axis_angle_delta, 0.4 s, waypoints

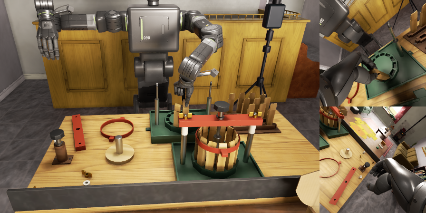R 412 -436 376, 0 0 -100, 97 25 0, 30, tips 15 24 124, 21 69 125, 4 69 125, -12 70 122, -28 72 109. L 493 117 174, 0 0 -100, 100 1 0, 4, tips 15 -37 124, 23 -55 125, 7 -56 125, -10 -43 56, -22 -42 51. Base. Camera 1473 -76 674, -88 7 -46, 7 100 0

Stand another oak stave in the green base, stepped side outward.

right position: 0.0 0.0 0.0; rotation: -0.22 -0.97 -0.10 0.1; gripper: 3.0; thumb: 0.0 0.0 0.0; index: 0.0 -0.1 0.0; little: 0.0 0.0 0.0
left position: 0.0 0.0 -0.7; rotation: 0.22 0.80 -0.55 0.1; gripper: 0.0; thumb: 0.2 -1.4 -0.5; index: -0.2 0.8 -0.3; middle: -0.1 0.6 -0.3; ring: 0.0 0.0 0.0; little: 0.1 0.1 0.0
base: 0.0 0.0 0.0
